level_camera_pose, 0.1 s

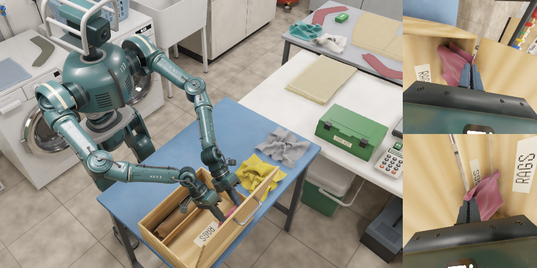R 36 1134 668, 58 71 -41, -52 71 48, 3. L 97 1137 739, 47 71 -52, 54 -70 -47, 4. Base. Camera 2084, -3 72 70, 100 4 0
R509783417558571459448571548003 L524784435547571448554430453004 B500500500

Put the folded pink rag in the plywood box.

R510784416560568457450573546001 L525785434549569446552428454005
